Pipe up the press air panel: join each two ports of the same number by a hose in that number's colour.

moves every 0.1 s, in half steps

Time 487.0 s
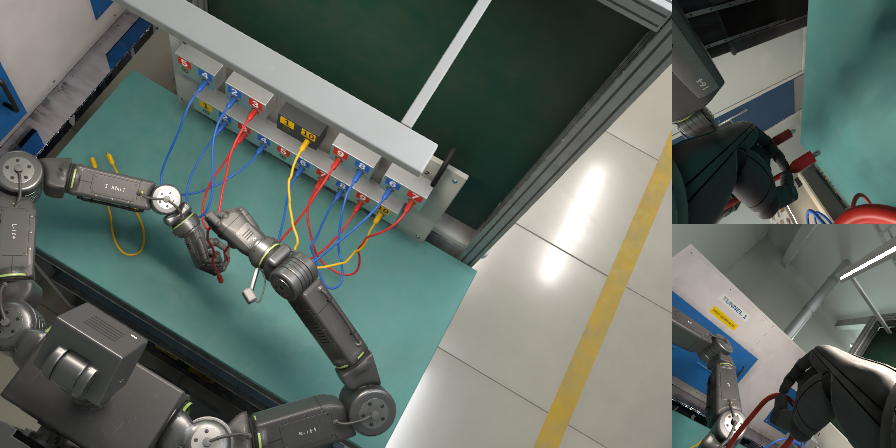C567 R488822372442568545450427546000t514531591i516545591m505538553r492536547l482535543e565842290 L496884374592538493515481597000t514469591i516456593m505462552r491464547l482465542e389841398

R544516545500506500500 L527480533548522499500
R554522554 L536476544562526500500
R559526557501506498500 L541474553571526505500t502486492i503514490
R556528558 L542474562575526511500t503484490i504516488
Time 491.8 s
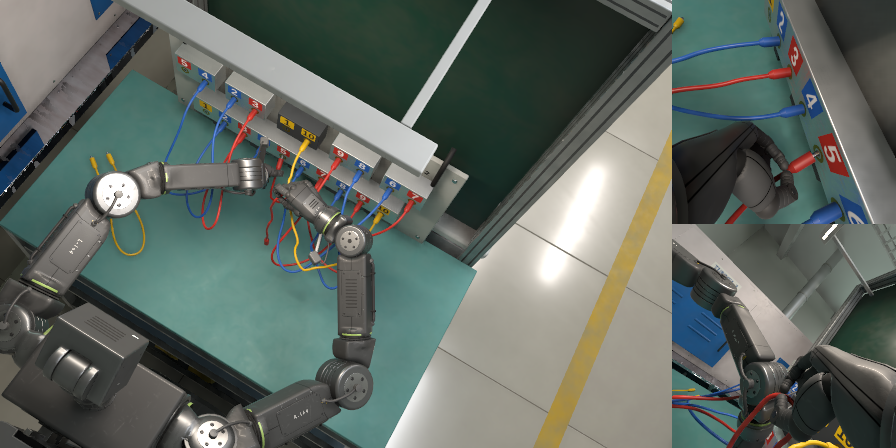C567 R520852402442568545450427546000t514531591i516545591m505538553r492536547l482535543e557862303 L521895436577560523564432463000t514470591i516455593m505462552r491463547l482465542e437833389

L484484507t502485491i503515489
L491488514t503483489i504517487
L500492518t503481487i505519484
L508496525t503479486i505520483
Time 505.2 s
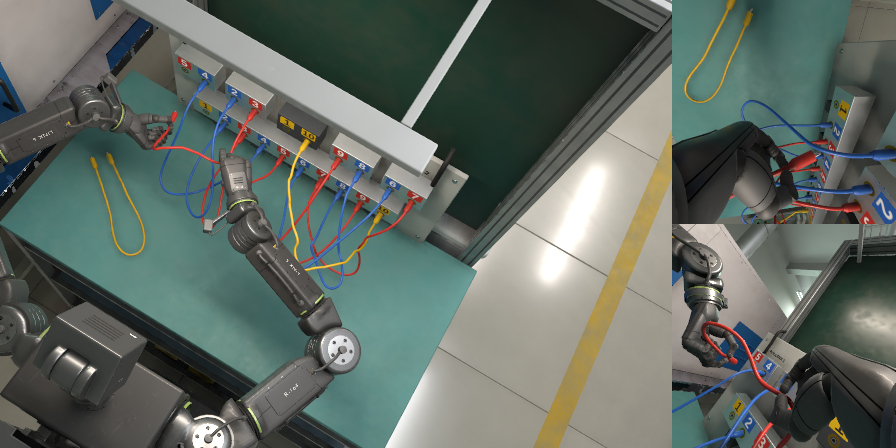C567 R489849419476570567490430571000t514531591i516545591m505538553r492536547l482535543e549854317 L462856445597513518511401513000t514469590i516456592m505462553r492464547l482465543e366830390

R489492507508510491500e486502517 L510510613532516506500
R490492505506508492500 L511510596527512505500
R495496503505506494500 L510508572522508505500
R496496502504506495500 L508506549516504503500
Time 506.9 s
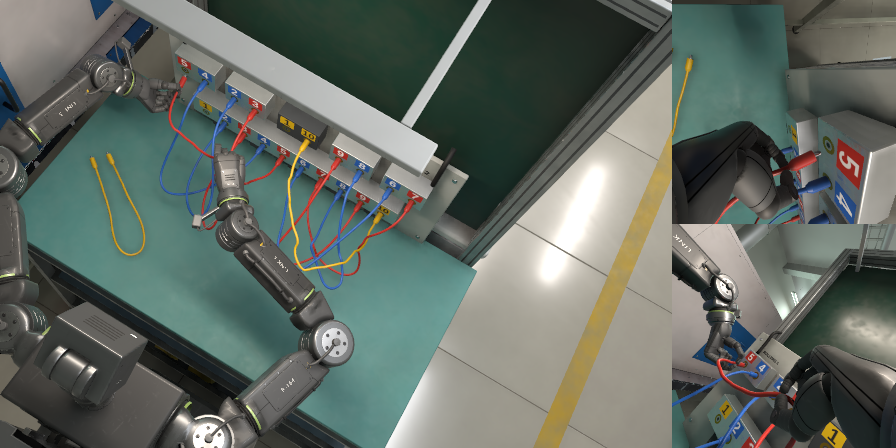C567 R488848421485568571491427568000t514531591i516545591m505538553r492536547l482535543e547855321 L464859466598514511515401492000t514469590i516456592m505462553r492464547l482465543e382832396

L490498502
L492498506
L498496509
L504496508
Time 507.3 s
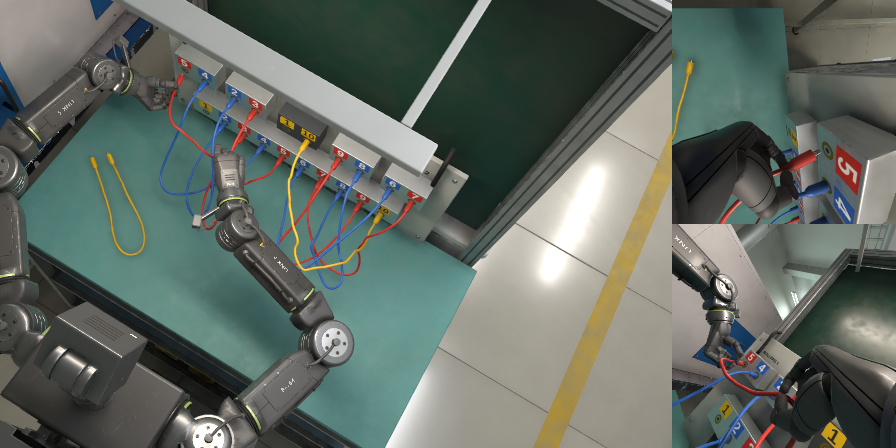C567 R488848421485568571491427568000t514531591i516545591m505538553r492536547l482535543e547855321 L463859468598514511515401492000t514469590i516456592m505462553r492464547l482465543e383832396

L506498505
L506498505
L503498505
L499496504
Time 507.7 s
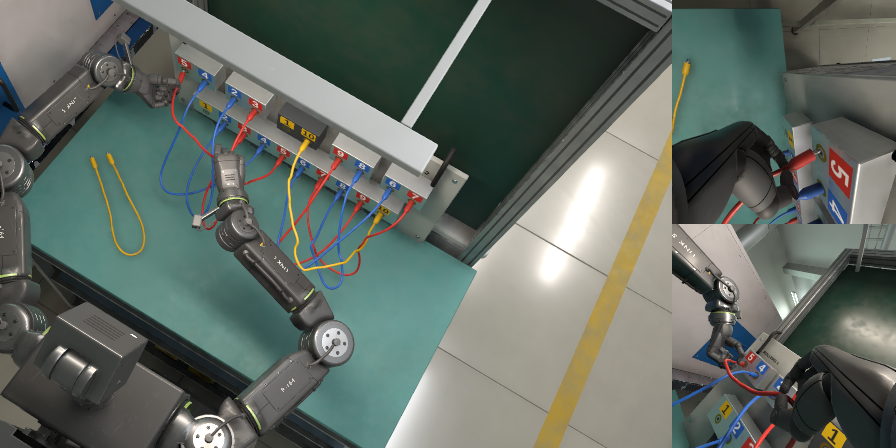C567 R488848421485568571491427568000t514531591i516545591m505538553r492536547l482535543e547855321 L464859470598514511515401492000t514469590i516456592m505462553r492464547l482465543e385833397

L495496503
L490494505
L491496508
L498496512
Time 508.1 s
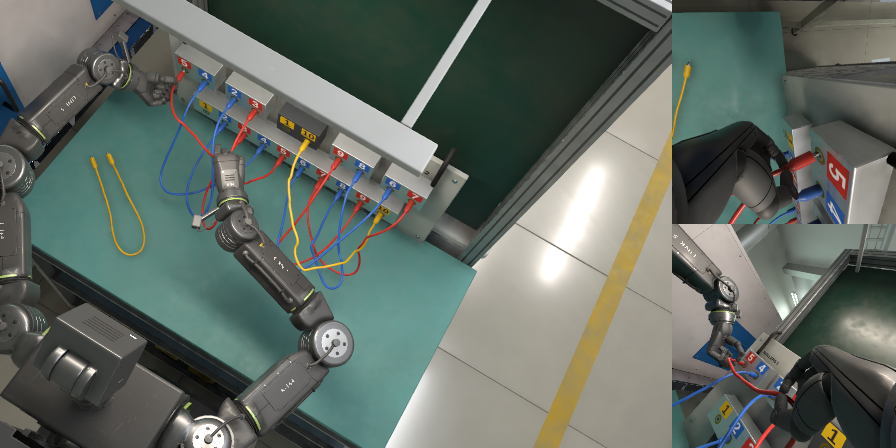C567 R488848421485568571491427568000t514531591i516545591m505538553r492536547l482535543e547855321 L462858470598514511515401492000t514469590i516456592m505462553r492464547l482465543e386833397

L508498515
L514500520t504478485
L518502523
L519502521
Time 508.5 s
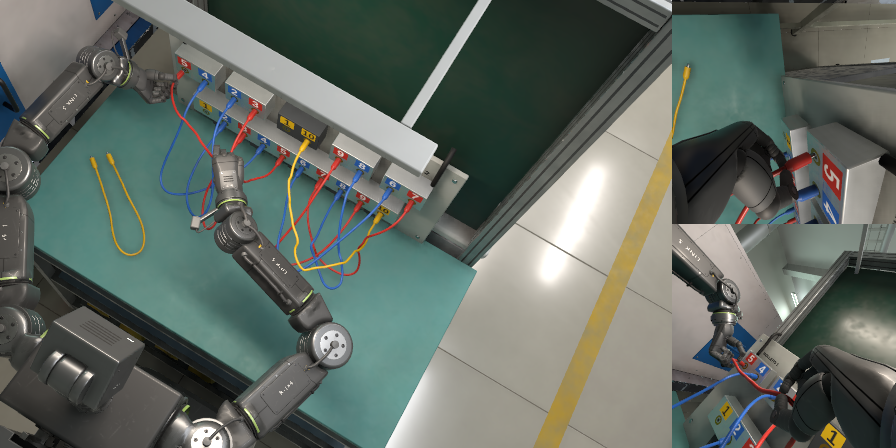C567 R487847420485568572491427568000t514531591i516545591m505538553r492536547l482535543e547855321 L462857471598514511515401492000t515469589i516456591m505462553r492464547l482465543e390833398

Lt504478487i505520485
L510502513
L501500508
L501500508
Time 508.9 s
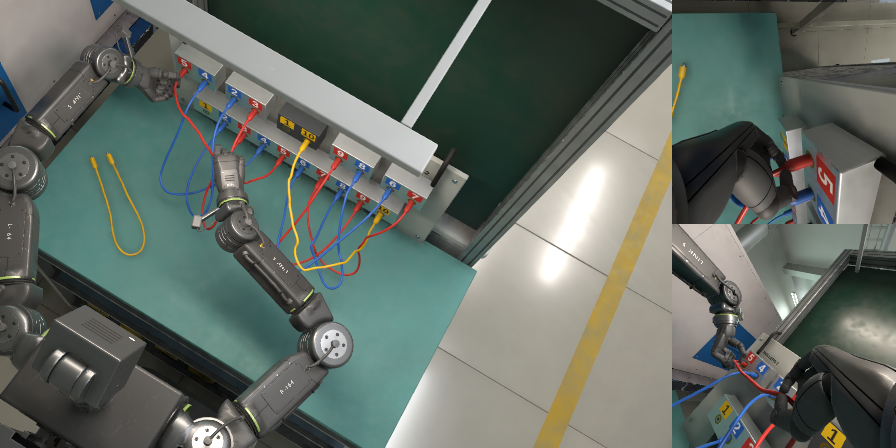C567 R488847421485568572491427568000t514531591i516545591m505538553r492536547l482535543e547855321 L464858473598515511515402492000t514469589i516455591m505462553r492464547l482465543e392833398

L505502507
L500502500
L497500495
L495498493
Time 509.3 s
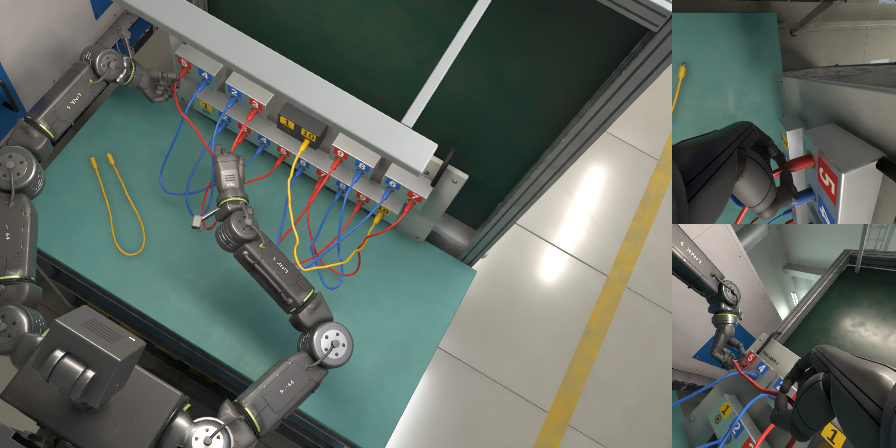C567 R488848421485568571491427568000t514531591i516545591m505538553r492536547l482535543e547855321 L464858473598514512515401492000t515469589i516456591m505462553r492464547l482465543e390833398

hold
hold
Li505521484
hold
R500500497 Li505520484
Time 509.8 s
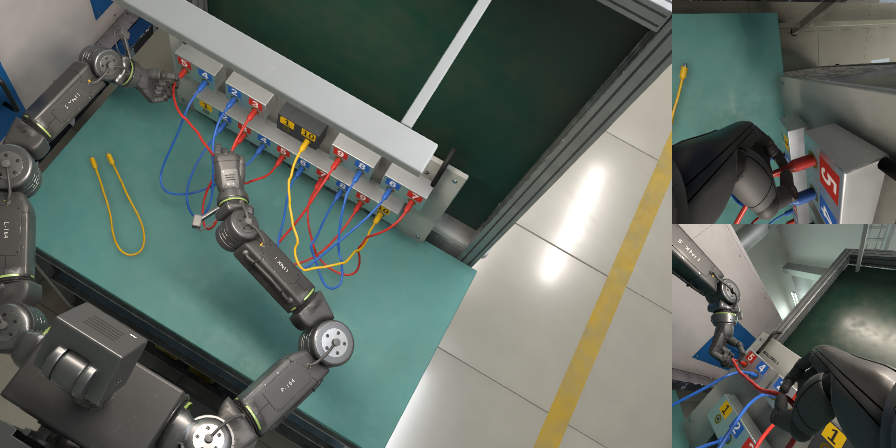C567 R488848421485568571491427568000t514531591i516545591m505538553r492536547l482535543e547855321 L463858472598514511515401492000t515469590i516456591m505462553r492464547l482465543e389833398

R500510497t502510493i502492494m500500502r500500501l500500501 Lt502485491i503514490m500500502r500500501l500500501
R501522496t500499498i499504499m500500505r500498505l501498504 Lt500498498i500499498m500500504r500501505l501501505
R503534497t500491499i499512500m500499508l501497505 Lt500509502i499488500m500502507l500501504
R503538497t500489501i498513501r500498507l501498505 Lt500511502i498486500m500501507r500501506l500501506
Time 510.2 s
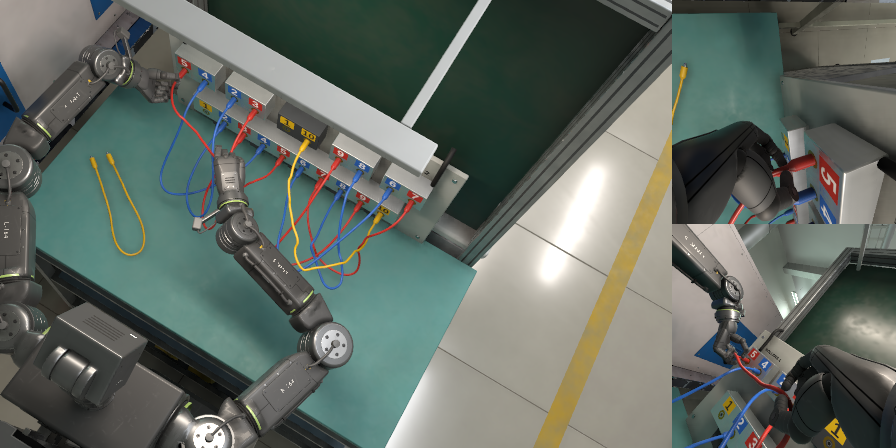C567 R488852421485568571491427568005t514527590i515552591m505537559r492534551l482533547e547857320 L463858472598514511515402492003t514473590i515450591m505464558r492465551l482466547e389833398

R500536497t500490501i499511501 Lt500512502i498487501r500501504
R501524493t500496500i500504500m500500502r500500503l500500502 L497498497t500505500i499495501m500499504l500501502
R505502475m500500502 L480496493t500500499m500499504l500500501
R512478455i500499500l500500501 L458492485i500501500r500500501
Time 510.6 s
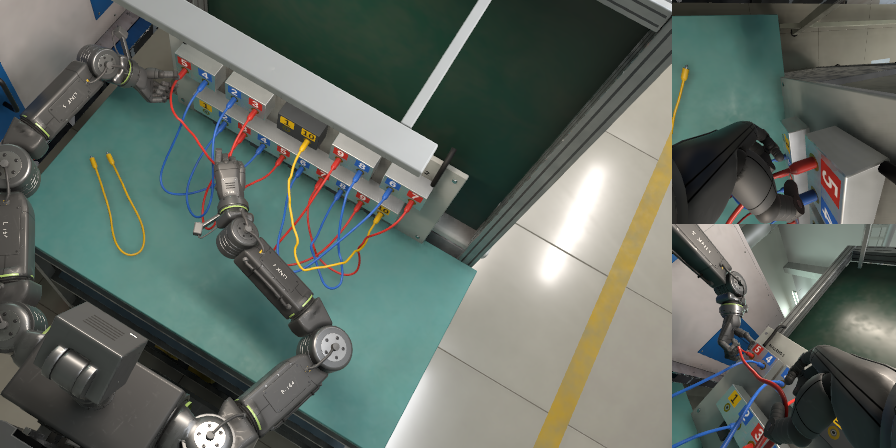C567 R488855419485568571491427568014t515521590i515559591m505536562r492534555l482533549e547861319 L461858473598514511515401492015t514480591i514441592m506463563r492466555l482467550e388833397

R512462439 L433486462m500500501
R510458438 L412482434m500500499
R508470457 L401480406
R504484477 L397478390e356498431
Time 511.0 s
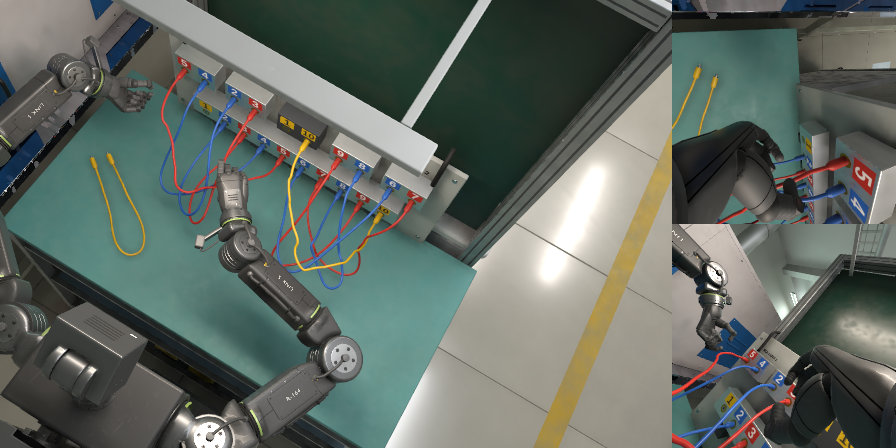C567 R490849410485568572491427568014t514521590i514558591m505537563r492534555l482533550e551858314 L447855462598514512515402492014t514479590i514442592m506463563r492466555l482467550e369832392

L403480379492500501500
L415482371479496500500
R503500497 L434484364457492501500
R503500497 L458484360441486502500
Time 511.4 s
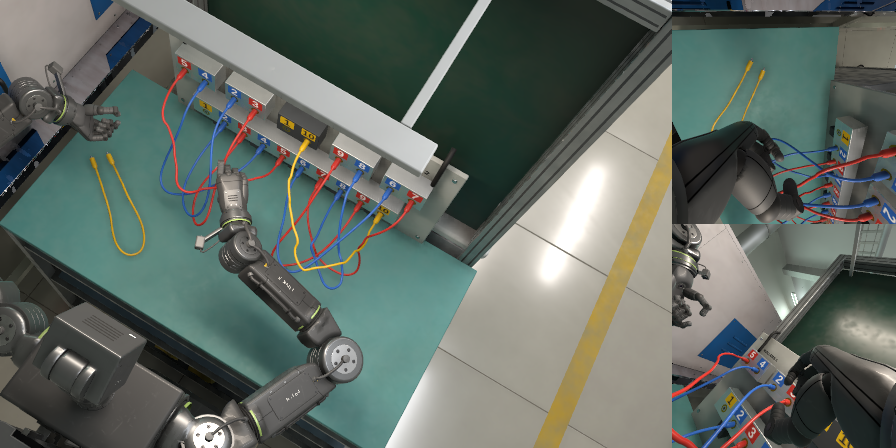C567 R490849410485568571491427568014t514521590i514558591m505537563r492534555l482533550e552858313 L432852440598516514515401507014t514479590i514442592m506463563r492466555l482467550e348834379

L481486367428484502500
L501488378419480503500
L512490390417480503500
L515492395417480503500
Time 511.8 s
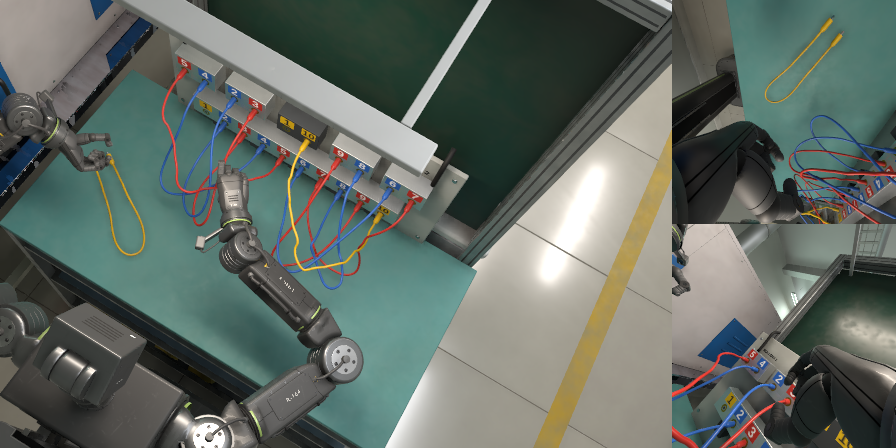C567 R490849410485568571491427568014t514521590i514558591m505537563r492534555l482533550e552858313 L432851420595525517513415551014t514479590i514442592m506463563r492466555l482467550e342835373

L517492396417480503500
L518492398418480501500
L518492398416480500500
L520492399416480500500
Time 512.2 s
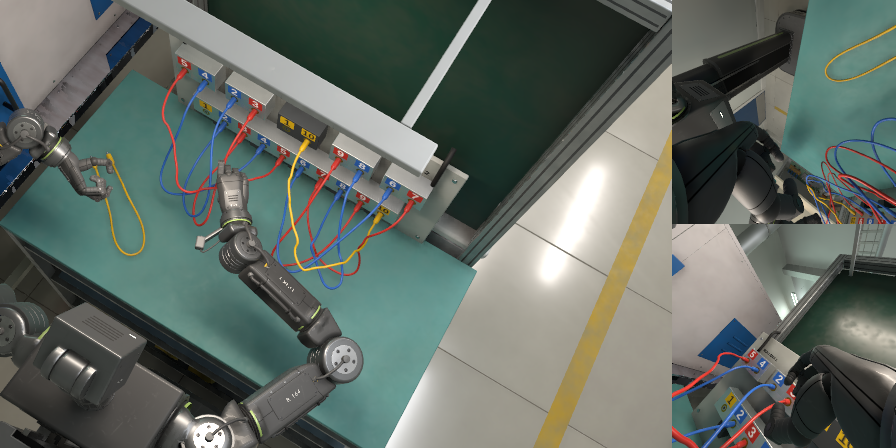C567 R490849410485568571491427568014t514521590i514558591m505537563r492534555l482533550e552858313 L434850403593533515504449586014t514479590i514442592m506463563r492466555l482467550e340837371

L518494400417480503500
L517494405419480503500
L516494419433484501500
L512496437448488500500
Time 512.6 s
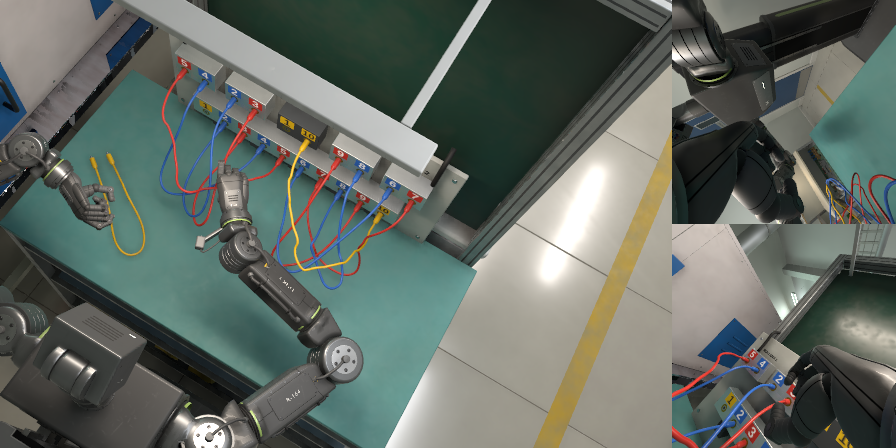C567 R490849410485568571491427568014t514521590i514558591m505537563r492534555l482533550e552858313 L437850388591540510494490599014t514479590i514442592m506463563r492466555l482467550e337839367

L508496462469494500500
hold
hold
L501498496500500500500
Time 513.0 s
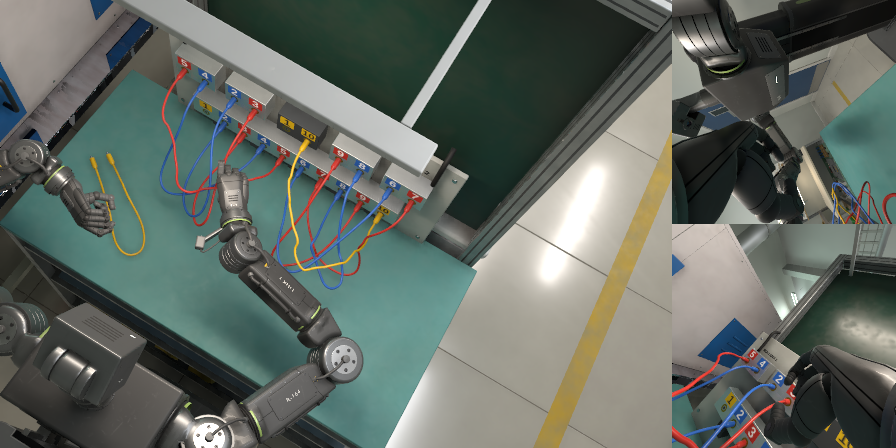C567 R490849410485568571491427568014t514521590i514558591m505537563r492534555l482533550e552858313 L438850385591541507492500600014t514479590i514442592m506463563r492466555l482467550e336840366

hold
hold
R485514490494500500500
R466534482489498501500e492502509
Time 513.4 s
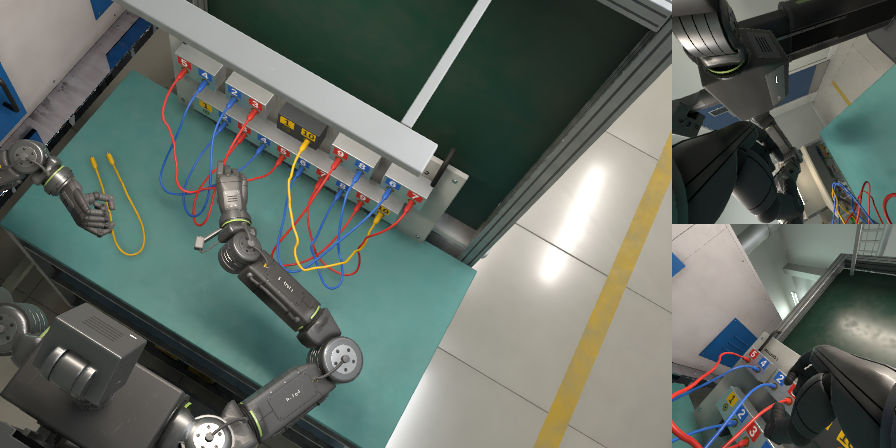C567 R489851410485569570491428569014t514521590i514558591m505537563r492534555l482533550e552858313 L438849385591541508492500600014t514479590i514442592m506463563r492466555l482467550e336840366

R439564473479498500500
R420582464473498501500
R407598458465498502500
R400602455463498503500
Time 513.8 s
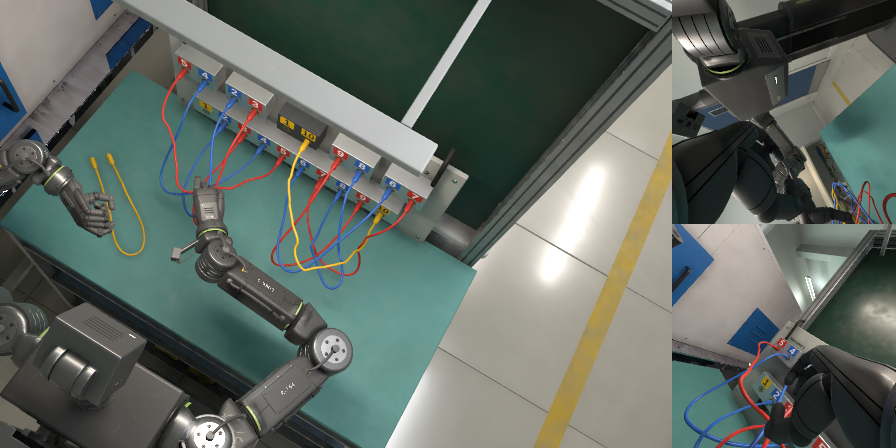C567 R475865404483580558491440580014t514521590i514558591m505537563r492534555l482533550e547862318 L437849385591541508492500600014t514479590i514442592m506463563r492466555l482467550e336840366

R398606453462498502500e444536542
R398606453463498500500e438536542
R400606455463498500500e435536540
R400606455462496502500e428542536
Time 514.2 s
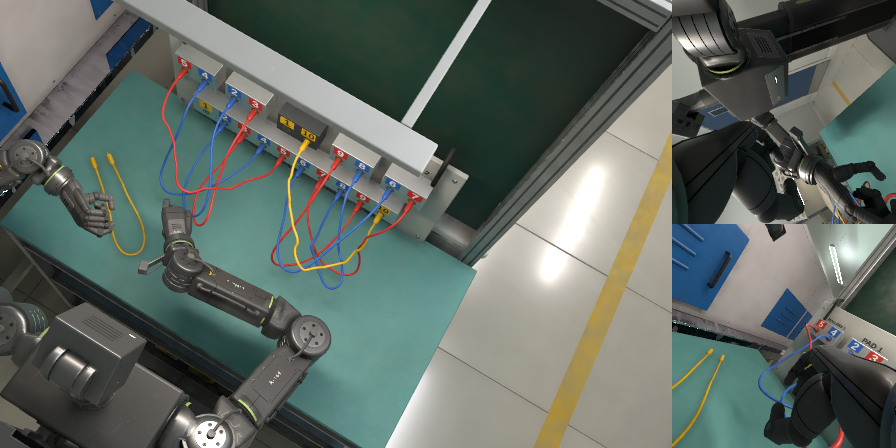C567 R457884396482590539490459591014t514521590i514558591m505537563r492534555l482533550e537868325 L438849385591541508492500600014t514479590i514442592m506463563r492466555l482467550e336840366

R404608456462496502500e427542530
R413610461459498502500e427542525
R431614470459498502500e436538517
R451614480456498502500
